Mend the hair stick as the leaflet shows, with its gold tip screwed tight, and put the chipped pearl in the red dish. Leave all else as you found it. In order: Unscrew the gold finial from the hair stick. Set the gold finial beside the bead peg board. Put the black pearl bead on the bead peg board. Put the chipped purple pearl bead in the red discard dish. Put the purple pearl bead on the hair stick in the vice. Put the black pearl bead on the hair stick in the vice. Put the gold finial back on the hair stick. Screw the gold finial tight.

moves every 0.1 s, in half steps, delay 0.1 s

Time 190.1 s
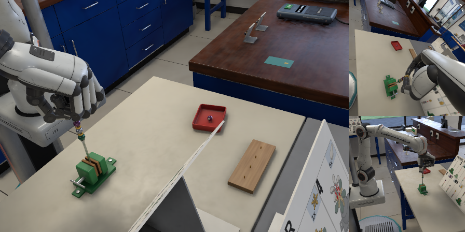C538 R444600382499600502599501513000t525551654i526580656m509561597r486557587l470557579e381520466

R496498501494572498500m500500496r500501496l500501497
R496498501494568498500
R495496503496564499500m500501496r500501497l500501497
R497498503496556501500
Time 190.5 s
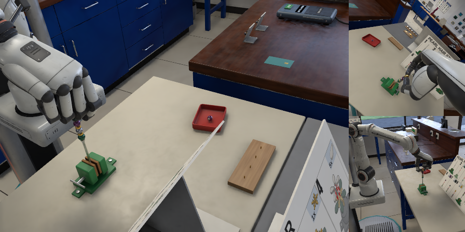C538 R443600382500600502591501459000t525551654i526580656m509561593r486558583l470558575e375519483

R497498501496550501500r499502498l500501498
R497498501496548501500m500502498r499502498
R497498501497548501500
R497498501497548501500
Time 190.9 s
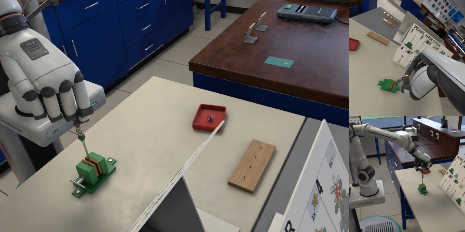C538 R443600383500600501569501428000t525551654i526580656m509564589r486560580l469559573e370520493

R497500501497546501500
R499498502497546501500
R499498502499548502500
R499500502499550502500
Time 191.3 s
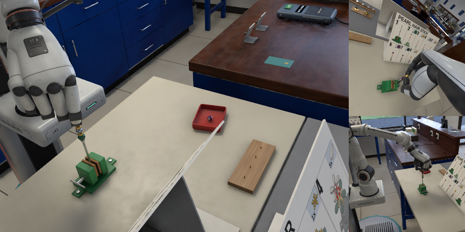C538 R443600383500600500539500408000t525551654i526580656m509564589r486560580l469559573e366521495

R497500501499554502500
R497498501499556502500
R499498502499562502500
R499500502501578503500
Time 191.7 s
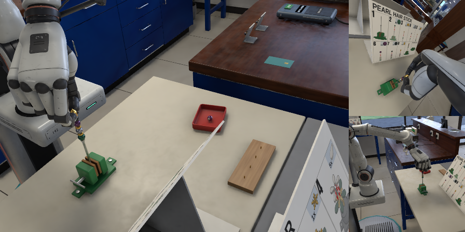C538 R442600383501600500499500400000t525551654i526580656m509564589r486560580l469559573e366521491

R499498502501594503500
R499498502501602503500
R499500502501604503500
R501500503504606501500
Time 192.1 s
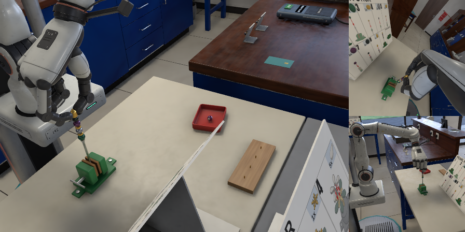C538 R442600384501600498435499424000t525550655i526580656m509564589r486560580l469559573e377519479

R502500501504600501500
R500500500506582502500
R500500500506560502500
R500500500504532501500
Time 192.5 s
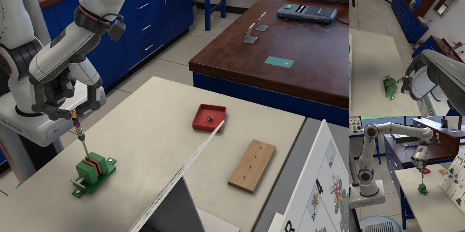C538 R443600384500600498401500483000t524550655i526580656m509564589r486560580l469559573e395523464

hold
hold
Ri501497499r500501499
R497498501503500499500t501503499i500499499r500501500
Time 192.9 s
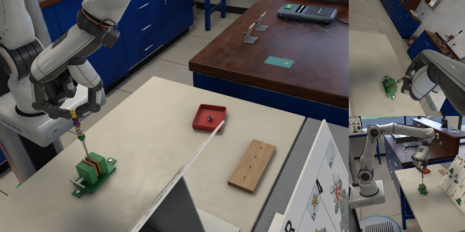C538 R443600384499600499400499491000t524550654i526580656m509564589r486560580l469559573e399524461

Rt500499500i499500500r500499500
Ri500501500r500499500
Rt500498500i500502500
R498500499t500498500i500502500
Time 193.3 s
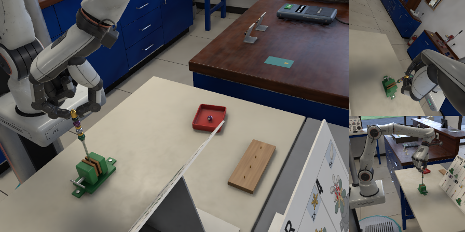C538 R443600385500600500400500491003t524549655i526581656m509564589r486559580l469559573e399524460

Rt500497500i499503500
Rt500497500
Rt501499500i500503500m500499503r500499502l500499502
Rm500498509r500499505l501497504
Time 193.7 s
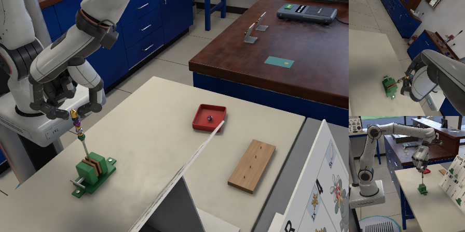C538 R443600384500600500400500491007t523546655i525584657m509564589r486559580l469559573e399524460

Ri500502500m500497511r500499505l501496505
R497498501500482500500t500501500m500499510r500499509l501498507
R496498501500456500500m500500503
R496498501500428500500m500500503r500499506l501499503
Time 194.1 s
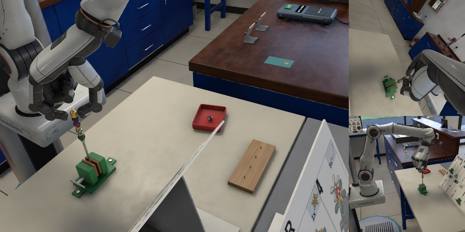C538 R443600384500600500402500481006t524546655i525587657m509561601r486557588l469555580e398524461

R496498501501408498500m500500503r500500503l501500503
R496496501499398497500r500500503
R496496499499394497500m500501503
R498498499499396497500l500500501
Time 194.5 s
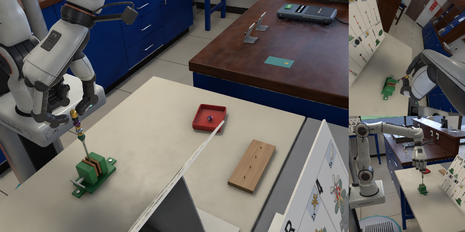C538 R442600384499600501436500423006t524547655i525587657m509561604r486557593l470555584e383520474

R498498499499398496500
R498496499497412495500
R498496499497430495500
R498498499497442497500
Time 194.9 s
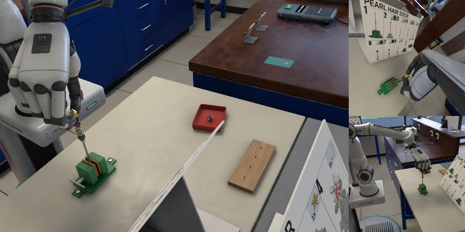C538 R442600383499600502501502400006t524547655i525587657m509562605r486557594l470555584e368520488

R499498497497446497500
R499498497499448496500
R499498497499452496500
R499498497499454497500
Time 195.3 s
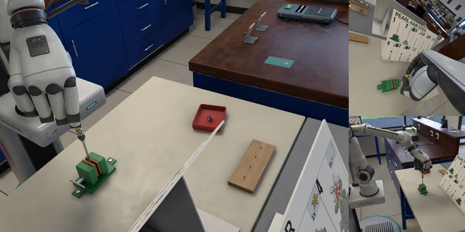C538 R443600383499600501541501409006t524547655i525587657m509562605r486557594l470555584e366521494

R499498497499454497500
R501498498501452498500
R501498498501452498500
R501500498501452498500
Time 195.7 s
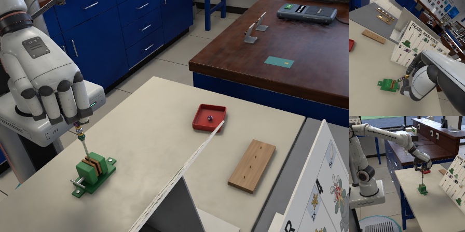C538 R443600383499600500570501429006t524547655i525587657m509562605r486557594l470555584e369521494

R501498498501450496500
R501498498501448496500
R503500499501442498500
R503500499503434499500
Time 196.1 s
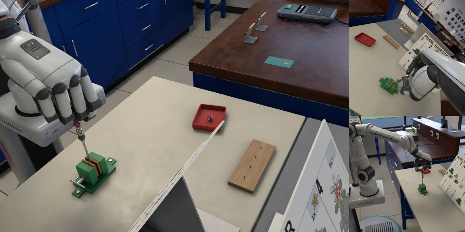C538 R443600383500600499592500461006t524547655i525587657m509562605r486557594l470555584e373520488

R503500499503430499500
R503500499503424499500
R502500501504416501500
R502500501504410501500
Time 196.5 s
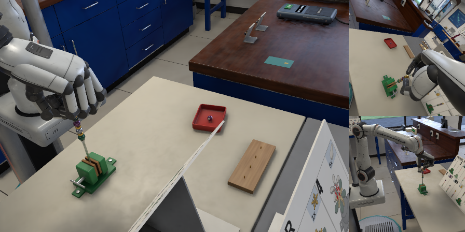C538 R444600383500600498599500516006t524547655i525587657m509562605r486557594l470555584e379520473

R502500501504408501500
R501500503504414501500
R501502503506426502500
R501500503505452504500t500505500i500495500
